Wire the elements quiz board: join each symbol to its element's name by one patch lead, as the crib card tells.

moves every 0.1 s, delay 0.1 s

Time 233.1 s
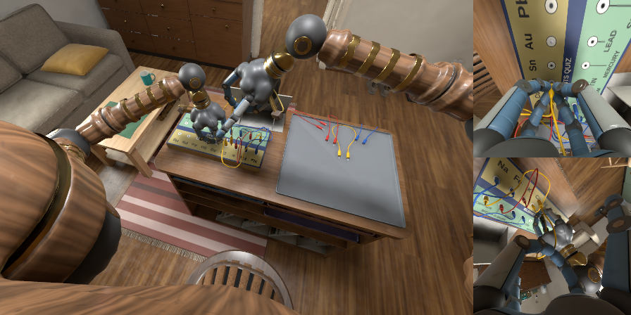C556 R497611373445582518422442525000t500493666i628500671m500508664r372500671e628569314 L479663382519598494455514588005t500513678i516500678m500488677r491501677e378615333

L500506499500500498500t500476484i465500474m500533475r534499473
L500509499500500498500t500476483i464501473m500534474r535499472
L501509498
L501508498r535500472
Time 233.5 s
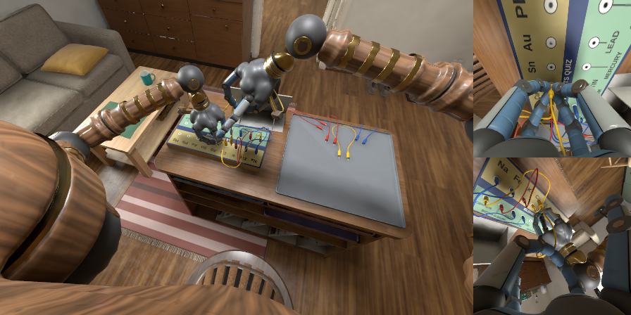C556 R497611373445582518422442525000t500493666i628500671m500508664r372500671e628569314 L478665382521598494456515588004t500512677i516499678m500488677r491500677e377618332

hold
L501500498
L501498498
hold
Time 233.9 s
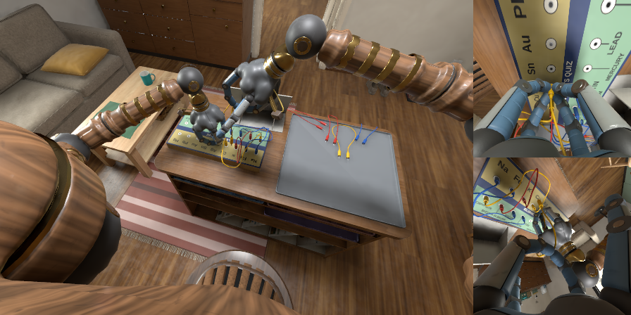C556 R497611373445582518422442525000t500493666i628500671m500508664r372500671e628569314 L478666382521598494456515588004t500513677i516499678m500489677r491500677e377618331

L501498498
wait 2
Lt500487492i480500488m500518488r519500487
Lt500499500i499500500m500501500r501500500
Lt500501500i501500500m500499500r499500500
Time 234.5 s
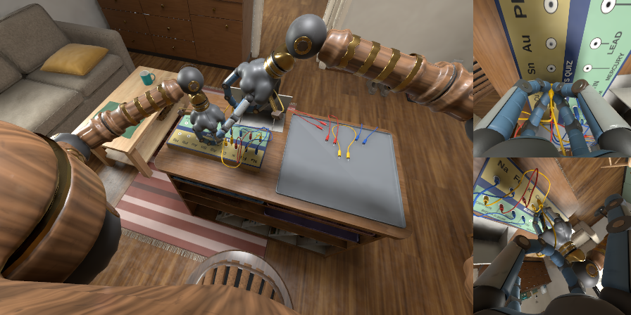C556 R497611373445582518422442525000t500493666i628500671m500508664r372500671e628569314 L479666382521598494456515588006t500514678i516499678m500488677r490501677e377618331

Lt500501500i501500500m500499500r499500500
Lt500501499i501500499m500498499r499500499
Lt500502499i502500499m500498499r498500499
Lt500509499i509500499m500489500r487499499
Lt500517500i515500500m500484502r480499501
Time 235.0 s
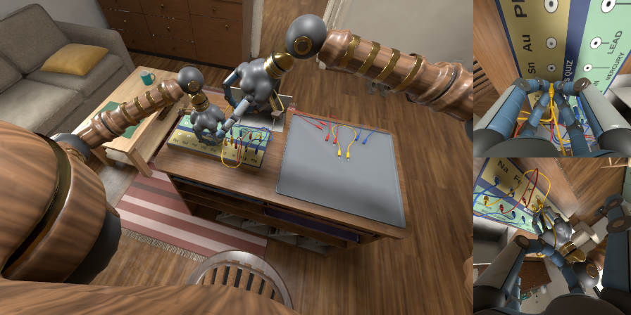C556 R497611373445582518422442525000t500493666i628500671m500508664r372500671e628569314 L479666382521598494456515588015t500519677i520499678m500484677r486501677e377618331

Lt500516501i516500501m500482502r480499502
Li509500501
Lt500505501
Lt500504501i502501501
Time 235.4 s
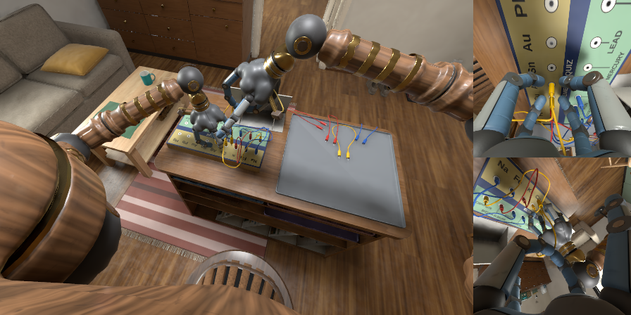C556 R497611373445582518422442525000t500493666i628500671m500508664r372500671e628569314 L479666382521598494456515588046t500533678i533499678m500467678r467500679e377618331

L501496499i502501501r499500500
L500489499t500504502i503501501m500499500
L499478499t500501501i501500500
L498466499t500499500e498481511
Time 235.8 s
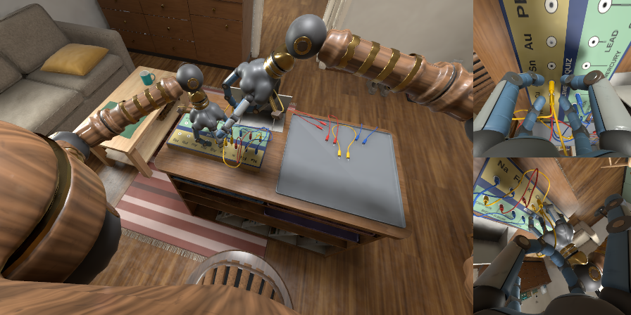C556 R497611373445582518422442525000t500493666i628500671m500508664r372500671e628569314 L478661382521598494456515588052t500537679i535500679m500466679r466500679e377616332

R498499500 L493460499499500498500
R492498502 L484461499498500493500
R483498505e483496512 L473468500496500489500
R475497508e476495516 L463477499495500487500
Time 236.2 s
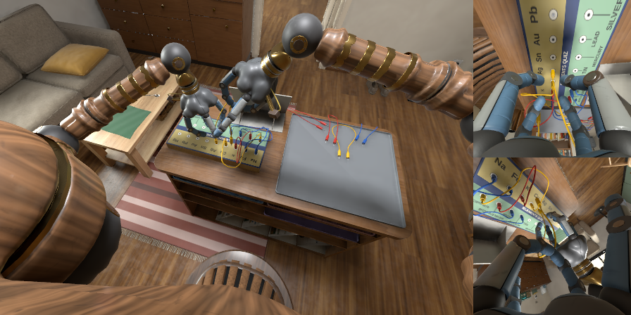C556 R493610375445582517422442525000t500493666i628500671m500508664r372500671e624568317 L471644382530595492457521588050t500535679i535500679m500465679r466500679e370611329

R469497510e471497518 L458487500495500485500
R467497512e469497518 L457494500495500485500
R468497512t500506495i499500501m500494496r501500500e469495517 L464499499494500486500
R469496512t500507494i497500502m500493495r503500502 L475501499495500486500
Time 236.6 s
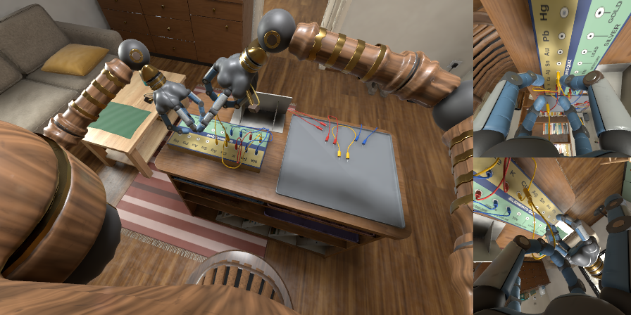C556 R479610380445582517422443525000t500493666i628500671m500508664r372500671e612566325 L455641382551585485464537586050t500535679i535500679m500465679r466500679e363618313

R471496511t500506495i495500503m500494496r505500503 L486501499496501489500
R474496509501500500500i497500501m500495496r503500502 L494500499497501492500
R480497506m500494496 L499500499498500496500
R487498504m500495496
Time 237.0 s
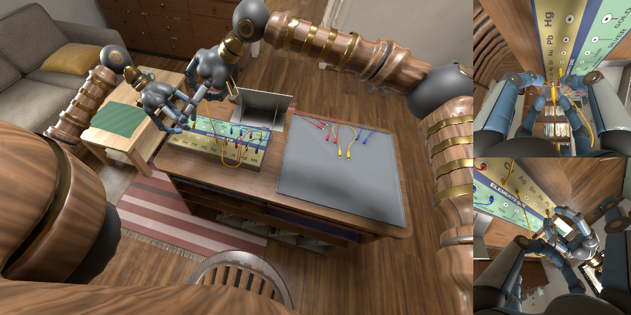C556 R467608385446582517422443525000t500493666i624500673m500508663r376500673e600564329 L451640381561576481470545584050t500535679i535500679m500465679r466500679e364623308

R493498501i502500499r499500499 L502499498500500500500
Ri503500499r498500498
Rr497500498 L501499499
Ri502500499m500495497
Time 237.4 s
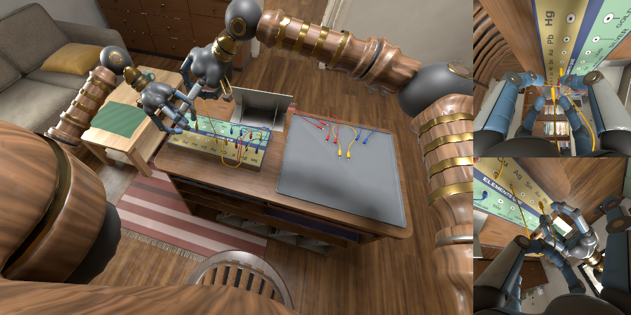C556 R465608386446582517422443525000t500493666i627500671m500508663r374500672e598564330 L451640381562576480470546584050t500535679i535500679m500465679r466500679e364623308

Rr498500499
hold
hold
R501499499r499500500
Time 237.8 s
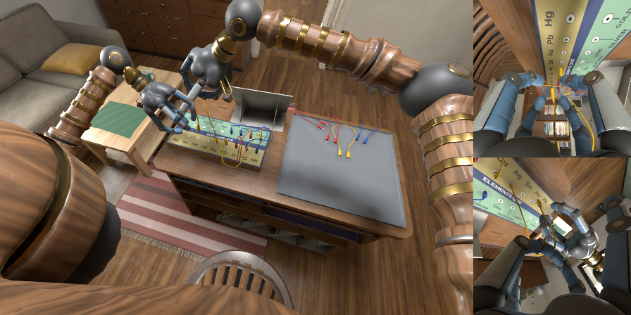C556 R465608386445582518422443525000t500493666i628500671m500508663r373500671e598564330 L451640382561576480470546584050t500535679i535500679m500465679r466500679e364623308

Re497499501
hold
hold
hold
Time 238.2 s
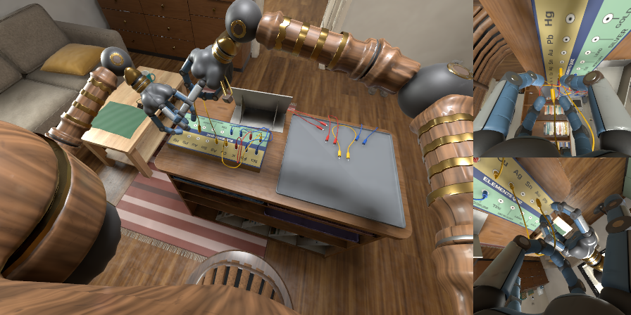C556 R465609386446582517422443525000t500493666i628500671m500508664r372500671e598565330 L451641381561576480470546584050t500535679i535500679m500465679r466500679e364624308

hold
hold
hold
hold
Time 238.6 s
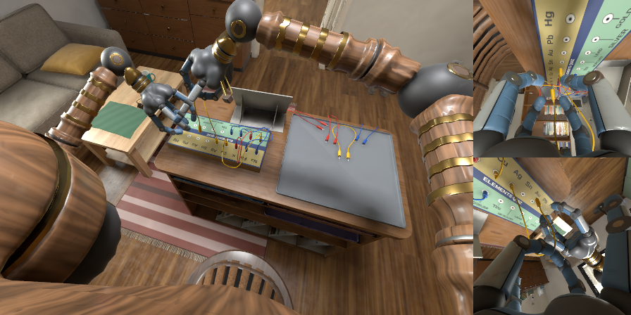C556 R465609386446582517422443525000t500493666i628500671m500508664r372500671e598565330 L451641381561576480470546584050t500535679i535500679m500465679r466500679e364624308

L510499497498500502500t500495500i495500500m500504500r505500500
L519499495497500503500
L525500493497500504500t500495500m500504500r505500500e506493517
L526500492496500505500t500495500i495500500m500505500r505500500
